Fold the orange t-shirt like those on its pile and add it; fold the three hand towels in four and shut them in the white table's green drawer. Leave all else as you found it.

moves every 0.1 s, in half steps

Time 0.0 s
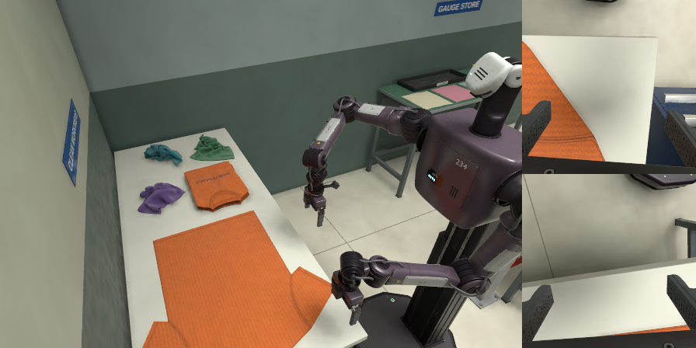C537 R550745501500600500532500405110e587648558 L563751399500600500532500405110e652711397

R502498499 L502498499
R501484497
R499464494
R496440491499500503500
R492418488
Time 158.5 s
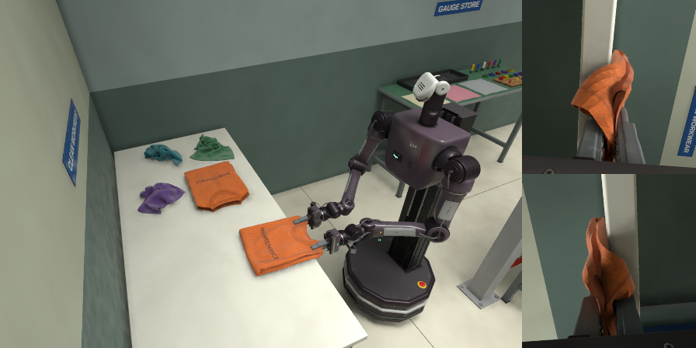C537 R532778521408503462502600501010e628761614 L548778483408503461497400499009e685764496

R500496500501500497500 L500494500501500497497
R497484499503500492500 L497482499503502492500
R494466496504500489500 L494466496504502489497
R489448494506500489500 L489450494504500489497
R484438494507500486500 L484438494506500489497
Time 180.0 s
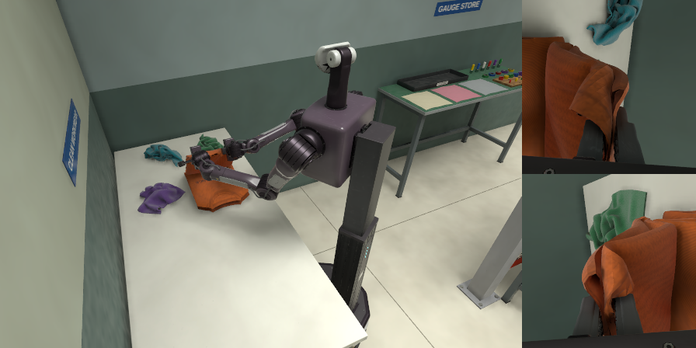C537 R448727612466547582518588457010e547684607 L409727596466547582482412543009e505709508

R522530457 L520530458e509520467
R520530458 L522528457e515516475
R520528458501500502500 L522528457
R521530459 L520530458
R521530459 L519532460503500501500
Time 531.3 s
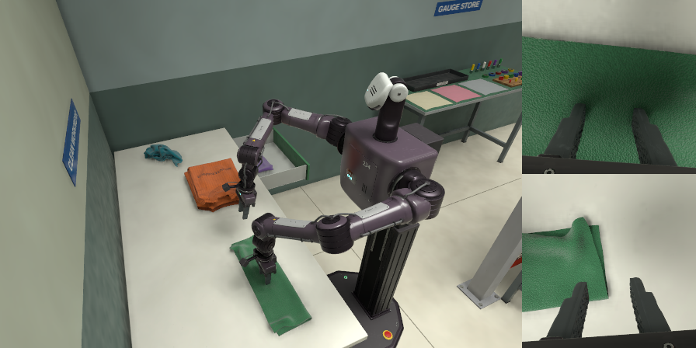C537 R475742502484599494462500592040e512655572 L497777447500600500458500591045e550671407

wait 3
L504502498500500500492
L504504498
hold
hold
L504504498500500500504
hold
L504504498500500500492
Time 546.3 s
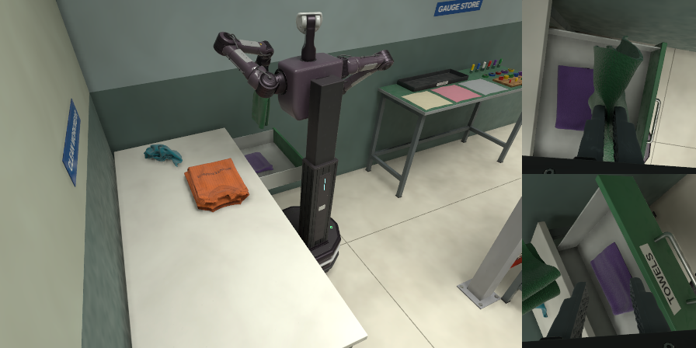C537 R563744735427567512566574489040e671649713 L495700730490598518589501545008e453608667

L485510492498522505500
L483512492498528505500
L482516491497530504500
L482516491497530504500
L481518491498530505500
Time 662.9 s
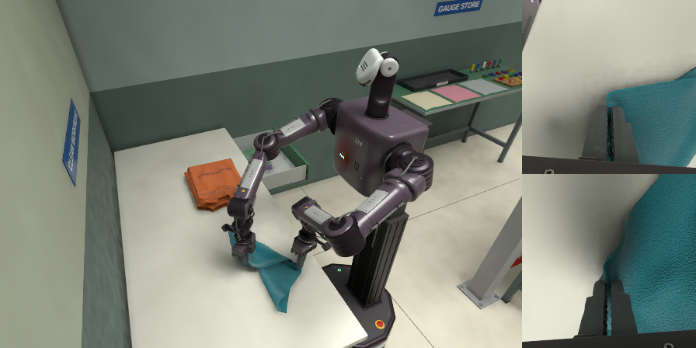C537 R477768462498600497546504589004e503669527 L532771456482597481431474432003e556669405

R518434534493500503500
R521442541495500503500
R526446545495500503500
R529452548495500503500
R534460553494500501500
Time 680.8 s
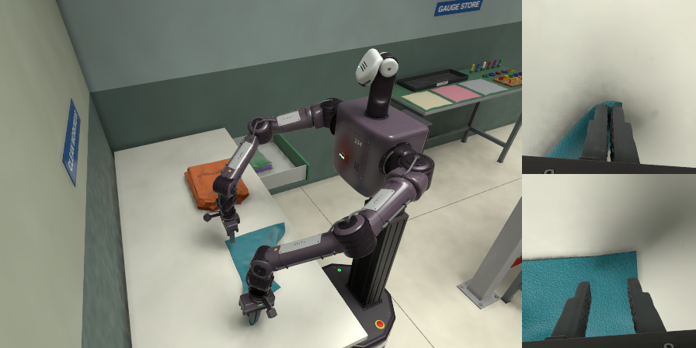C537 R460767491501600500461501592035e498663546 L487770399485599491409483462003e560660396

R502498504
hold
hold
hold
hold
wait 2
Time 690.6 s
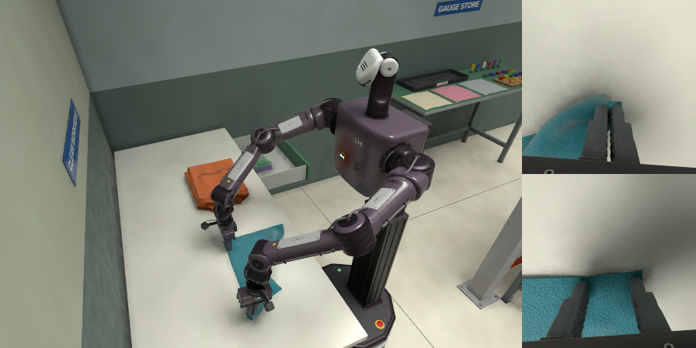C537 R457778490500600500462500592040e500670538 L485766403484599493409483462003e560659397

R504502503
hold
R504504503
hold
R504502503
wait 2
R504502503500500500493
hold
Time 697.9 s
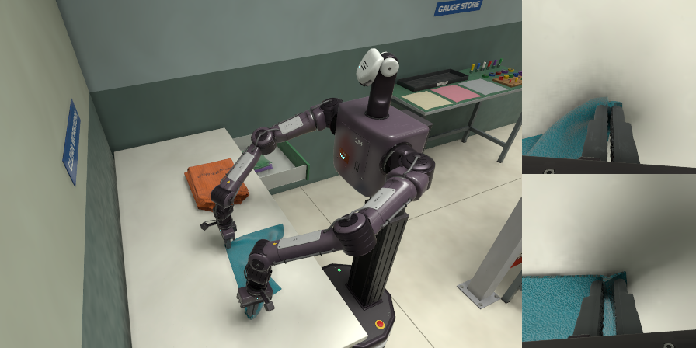C537 R457778490501600500461500592010e501670537 L485766403484599493409483462003e560659397

R504504505501500502496
hold
R504504505500500500497
hold
hold
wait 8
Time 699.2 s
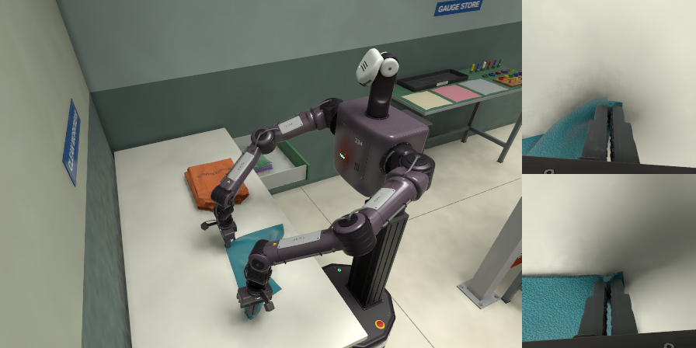C537 R457778490500600500461500592004e500670537 L485766403484599493409483462003e560659397

R506486504499502503500 L507488501
R509466505497502508500 L511476499
R511440504494500516500 L515460499499500503500
R512422503491500519500 L522450499
R512414501491500518500 L522442496499500503500
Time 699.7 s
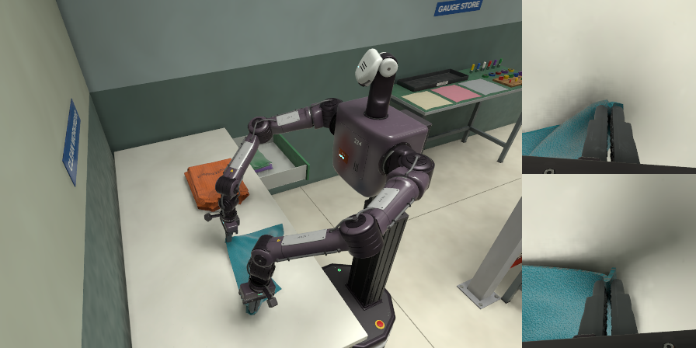C537 R458766490489599496462500592004e497663552 L488759403483598493409481462003e564654392

R511414499492500517500 L520440495498500505500
R507416497494500520500 L519438493494500511500e531466472
R506416495492500521500 L516434492493500519500e542464467
R506414495490500522500 L516428492492500521500e549466468
R506414495490500525500 L516422492490500522500
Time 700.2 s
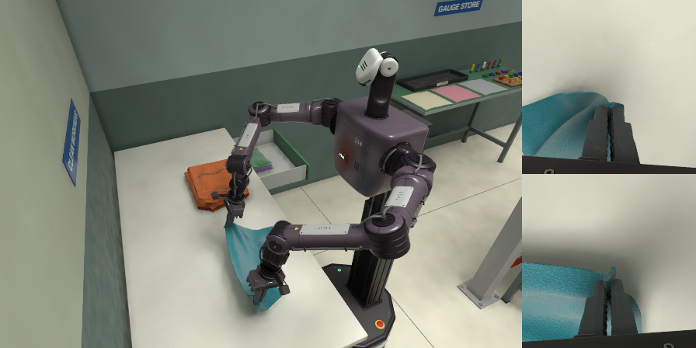C537 R460743489470595488462500592004e498653566 L492741401470595488413468463003e576645382

R505416496491500524500e504466527 L516420492489500523500
R502412495490500522500 L510418493489500523500
R500414496492500521500 L506420493490500522500
R497416495491500519500 L503418492491500519500
R497414493491500519500 L500414491493500519500
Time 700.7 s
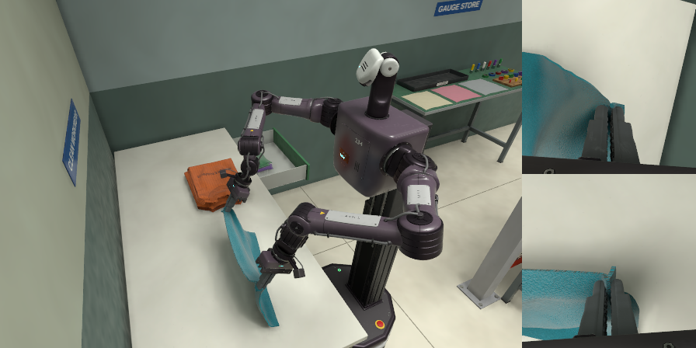C537 R460719487451585479462500592004e500644575 L494719398451585479422447467003e590638376

R495414494493500519500 L501414493493500519500
R493414494494502516500 L501414493492500517500e529478495
R493416494494502516500 L502418495492500517500e523476498
R493432494495500513500 L501430497493500514500
R494452496496500511500 L501450497496500511500
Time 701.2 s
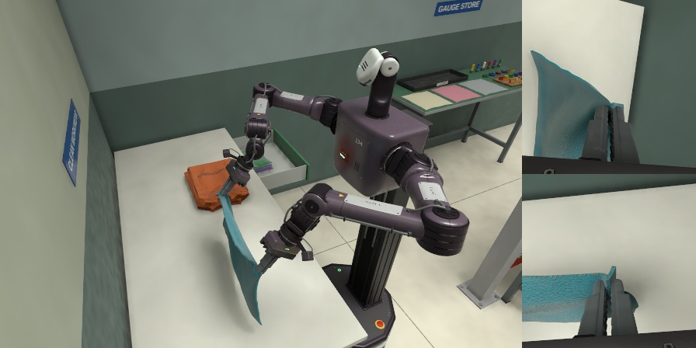C537 R458699486440576475462500592004e501637577 L494698397439576475430434471003e599632374

R497476499 L500474500
hold
hold
hold
hold
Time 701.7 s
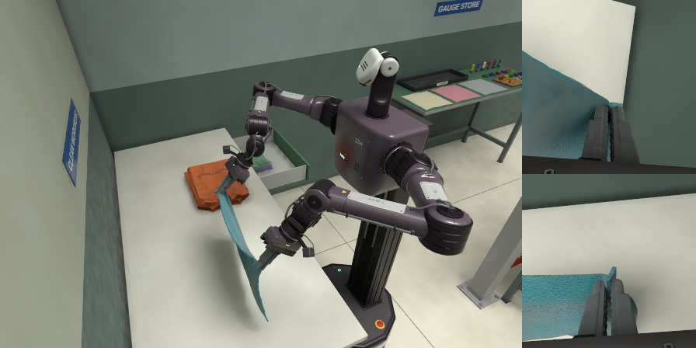C537 R457694485437574474462500592004e502637577 L494693396437573474432432471003e600632374

hold
hold
hold
hold
hold
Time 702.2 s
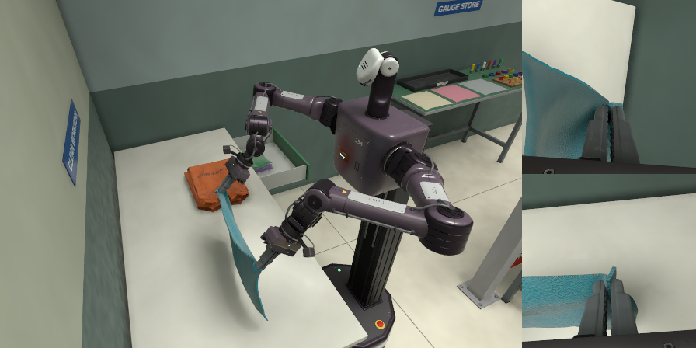C537 R457694485437573474462500592004e502637577 L494693396437573474432432471003e600632374

hold
hold
hold
hold
hold
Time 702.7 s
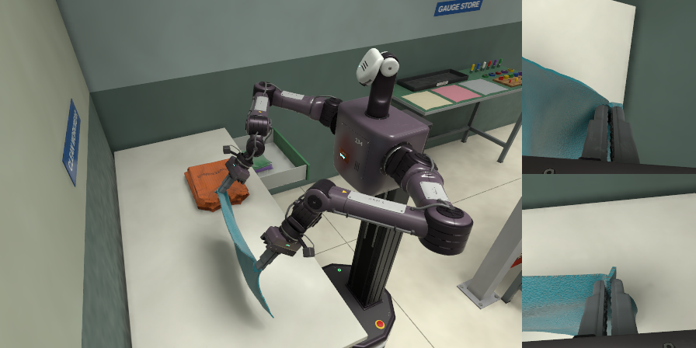C537 R457694485437574474462500592004e502637577 L494694396437574474432432471003e600632374

hold
hold
hold
hold
hold
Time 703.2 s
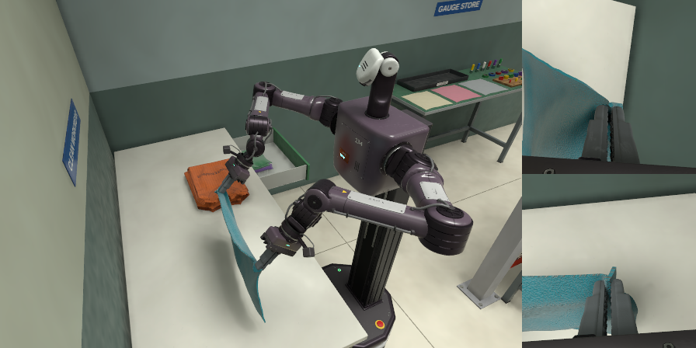C537 R457694485437574474462500592004e502637577 L494694396437573474432432471003e600632374

hold
hold
hold
hold
hold
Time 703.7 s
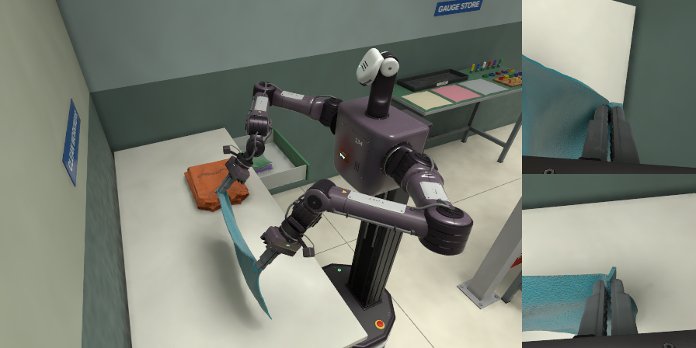C537 R457694485437574474462500592004e502637577 L494694396437573474432432471003e600632374

hold
hold
hold
hold
hold
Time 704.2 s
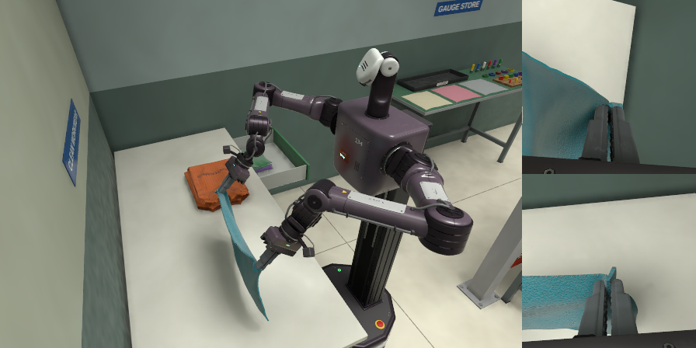C537 R457694485437574474462500592004e502637577 L494694396437573474432432471003e600632374

hold
hold
hold
hold
R486500498 L489500494499500503500
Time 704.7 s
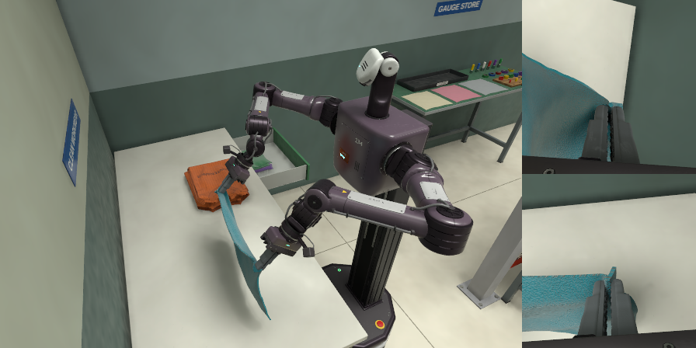C537 R457694485437574474462500592004e502637577 L494694396437573474432432471003e600632374

R469502490499500503500 L472504487497500504500
R450512484497500504500 L454514477497500504500
R442524481496500506500 L446526474498500505500
R459542488e495520489 L465544481498500505500
R488556499498500505500e497520499 L492558493498500505500e487518501
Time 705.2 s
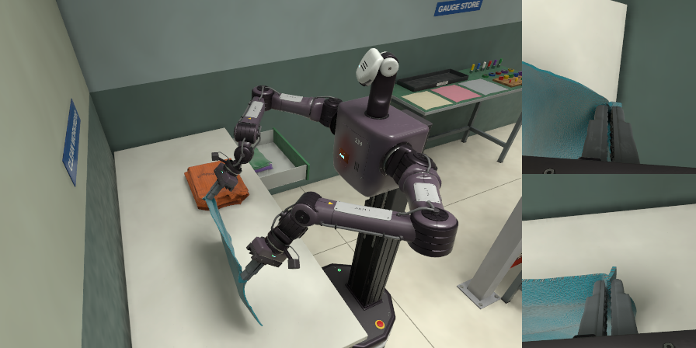C537 R445700481435571473462500592004e500640574 L483700391435571473434430473003e594635375

R524554513499500503500 L526558508499500503500e503516496
R550550523501500497500 L551550520499500498500e514520493
R559546527 L562546524e521518492
R559546527501500497500 L560546525501500497500e521518492
R559546527503500496500 L558544524503500496500
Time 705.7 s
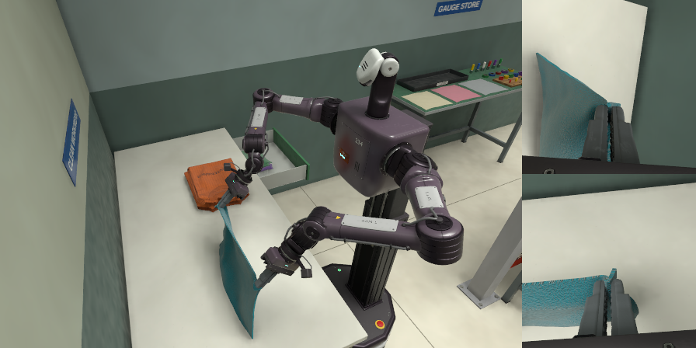C537 R456714486436572473462501592004e502645579 L494715395436572473434430473003e599640373

R558546526503500496500 L559546523
R558544526503500496500 L560544525501500497500
R561544527503500496500 L563544526500500496500
R559544527502500495500 L562544524501500493500
R559544527503500492500 L560544525503500492500e513510499
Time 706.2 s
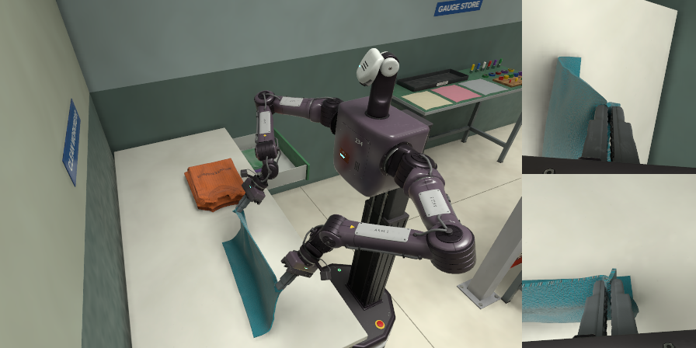C537 R473727493439575474461500592004e504650583 L511727402439575474431434472003e607645372

R561544527503500492500 L560544525503498492500e508508498
R562546528503502492500 L561544527503500492500
R561544527503502492500 L563544526503500492500
R563544526505500491500 L563544526503500492500
R561542527506500493500e502516499 L563542526503500492500e523528498
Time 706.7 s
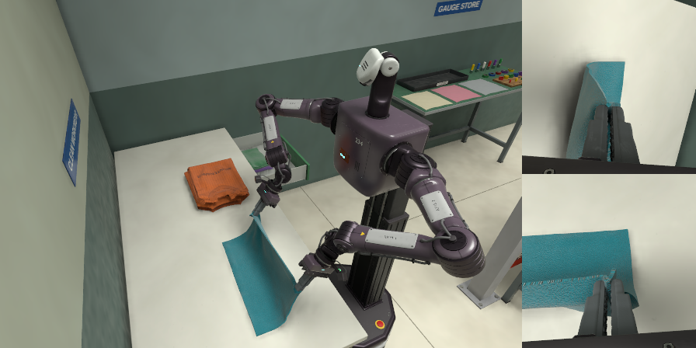C537 R487739499444580476462501592004e505656585 L525739408444579476427439470003e612649371

R562542528504500494500e502512499 L563542526503500492500
R564542528503500492500 L565542525504500494500
R561540527503500492500 L561540527504500494500e531522501
R550532521502500495500 L550532521502500495500e524522504
R534522517501500497500 L538522515502500495500e518516505
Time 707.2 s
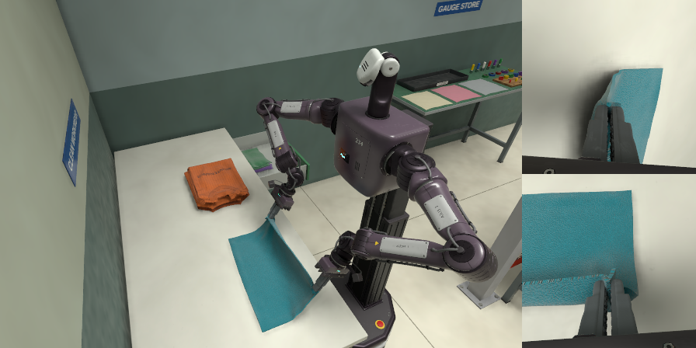C537 R504750506450584479462500592004e506660586 L542750415449584479423445468003e620655372

R518512509 L521512508
R506504504502500499500
hold
hold
hold
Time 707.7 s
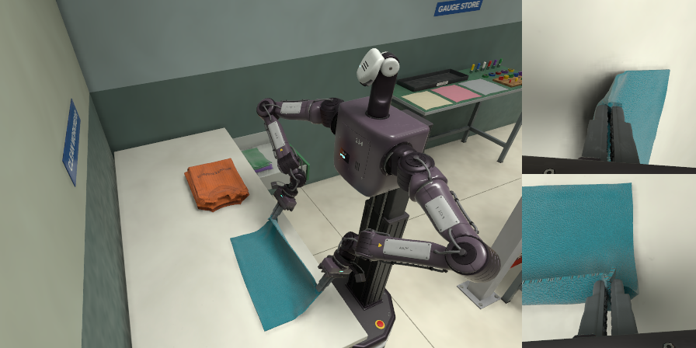C537 R507752507451585480462500592004e506660586 L545752416451585479422447467003e622656372

hold
hold
R495490498502500495500 L492490497502500495500
R484480494504500489500 L481482493504500489500
R469476490508500483500 L466476485508500483500
R460474486510500480500 L455474479510500478500
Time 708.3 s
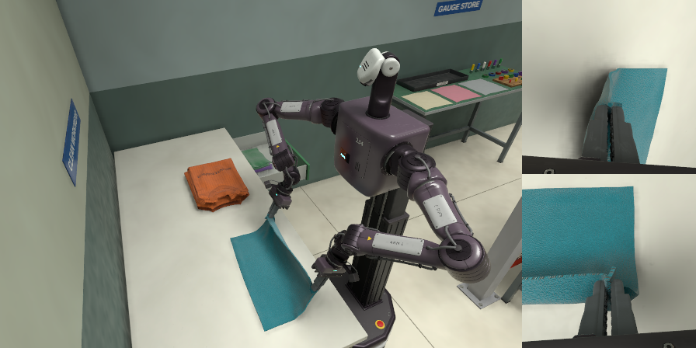C537 R502748505459590483461500592004e505660585 L539748414458589484418455466003e617655372

R455480484511500477500 L448480474508500474500
R452490483510500478500 L445490473508500474500
R451500481508502479500 L444500475508500479500
R450508479508502483500 L445508477505502482500
R450518479505502487500 L445518477504502485500e431502517
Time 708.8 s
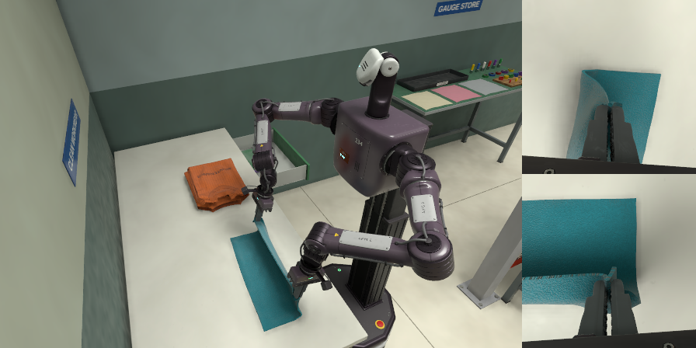C537 R489748499477597490462500593004e501656577 L523748407477597490410475464003e598653373

R451524481505502487500e486502460 L445524477505502487500e431502522
R452530483505502487500e487506453 L445530477505502487500
R454532482506502489500e488510450 L450534477505502487500
R457538483506502489500 L453538480505504487500
R459544484505504487500 L456542481505504487500
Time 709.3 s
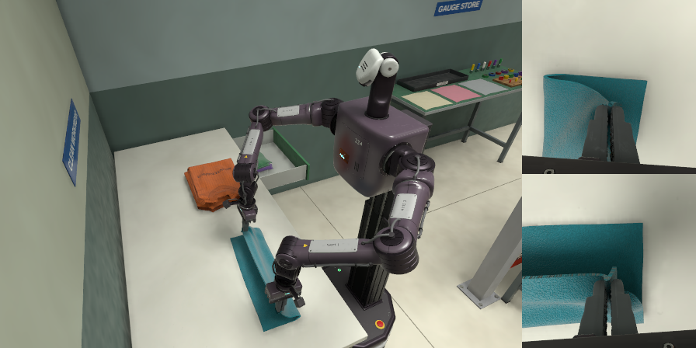C537 R475758494490599496464501593004e498659565 L509758401490599496407490465003e581656380

R462548485505504487500 L463548482503502488500
R466550489506502489500 L468550484503502488500
R480544494505502491500 L480542490502502490500
R490532498504502494500 L491532495501502493500
R498516501 L500516500
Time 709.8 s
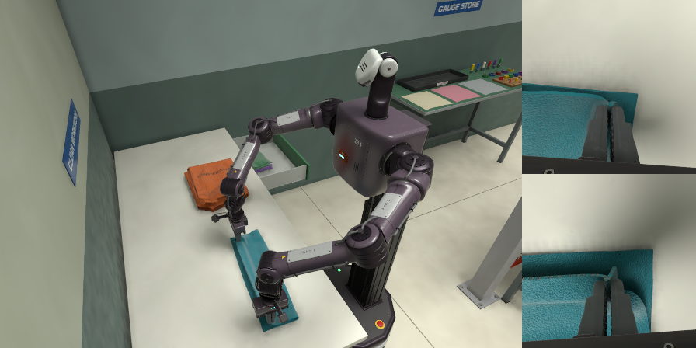C537 R468770491500600500466500594004e498665551 L502770398500600500406500467003e567663390

L503502501500500500500
hold
hold
hold
R498502501503502501500 L498502501
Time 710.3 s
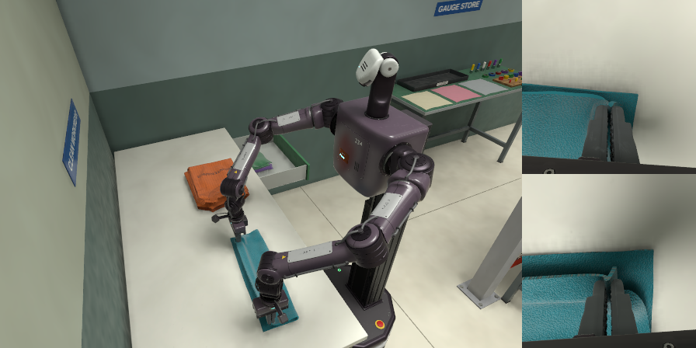C537 R468770491500600500466500594004e498666550 L502770398499600500406499467003e567663391

R493506499508502503500 L496504500
R488510499513504505500 L491508500499500498500
R488514499519506507500 L489512501
R489516501519504509500 L492516502
R494518501518502509500 L496518500
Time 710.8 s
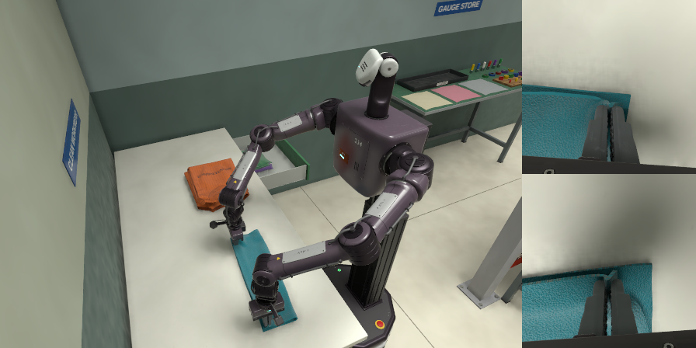C537 R465774490495599513470486594004e500668539 L499774398500600500406500467003e563666395

R498514501514502507500 L500514500
R500510504509500505500 L503510501
R502504504506500504500
hold
R502500504
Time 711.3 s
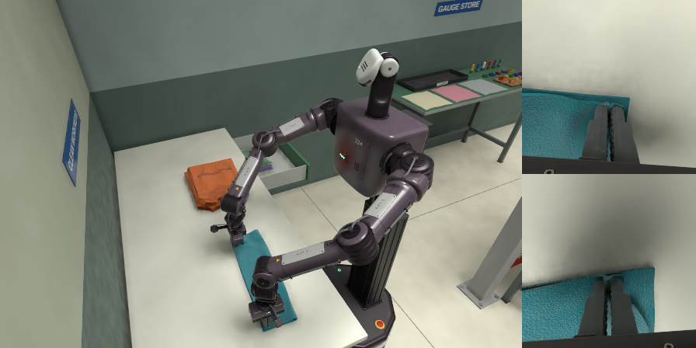C537 R465776490492598520471479593004e502670532 L499776398500600500406500467003e563667396

R502500504500500500500
R502500504500500500510 L503500501501500497510
R501500506500500500506 L501500502502500499506
R500500509500500500516 L501498502500500500513
R499500512 L500498500
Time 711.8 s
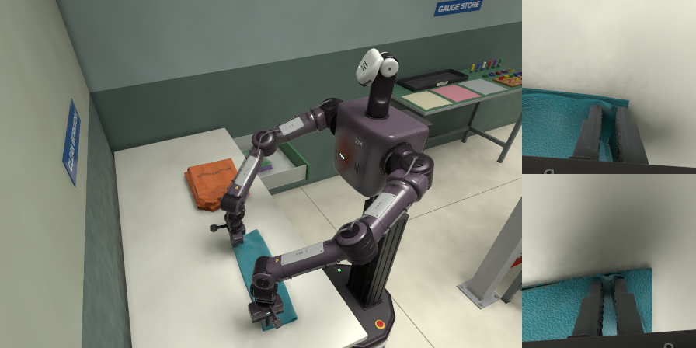C537 R464776491492598519471479593011e501670533 L498776398501600500406501466013e562667397

R501500511500500500519 L496498500500500500510
R500498513 L496496500
R501498511500498500519 L497496499498500501522
R498498510 L497496499
R500498509 L497496499500500500500
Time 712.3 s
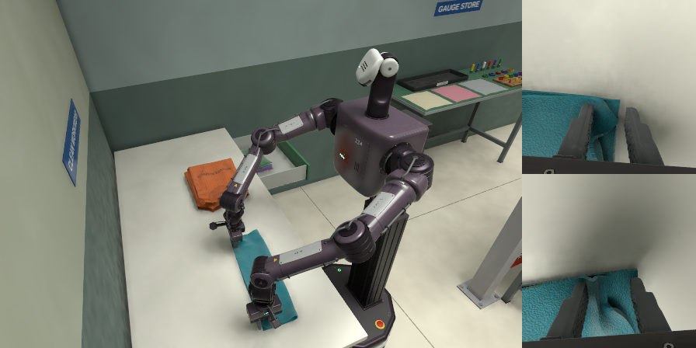C537 R463775493492598519470480593040e501669535 L497776398500600500406500466030e561667398

hold
hold
R502500504 L502496504
hold
hold
hold
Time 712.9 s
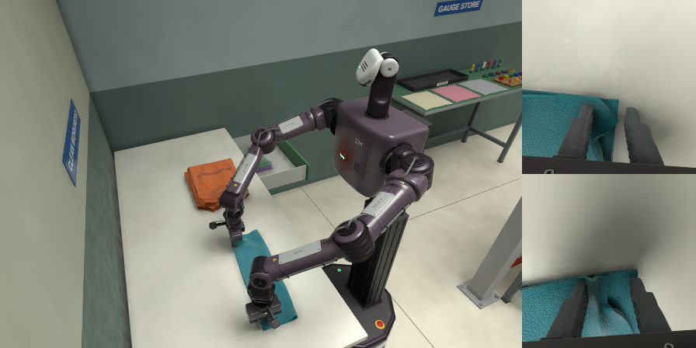C537 R463775494492598519470480593040e500669536 L496775397501600500406501466030e561667398

R504484503497500499500 L504482503500504500503
R504466505495502498500 L504464503500508500506
R503446507492502497500 L504446505498512501500
R505436511490502498500 L505438506498516501508
R506446513492504497500 L505448511500522500500
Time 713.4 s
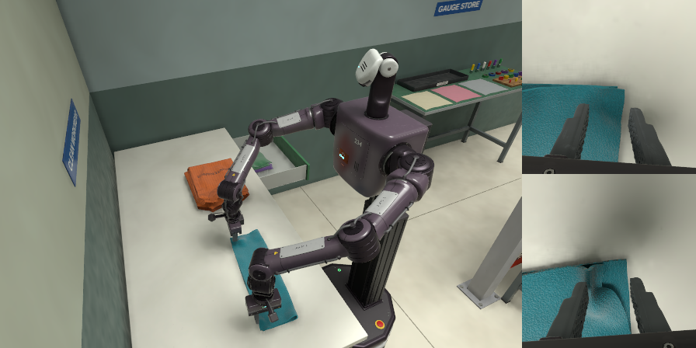C537 R463765495494599514471485595040e498663545 L496765398500600499403500475038e563661394

R505464511492506497500 L505468515502528499500
R506474513494508496500 L505478520500530500500e495480503
R506474517495508498500 L504476527500530500504e491480504
R509472520495508498500 L505474535500530500500e489484505
R512470525493508499500 L509474542500530500500e494482505
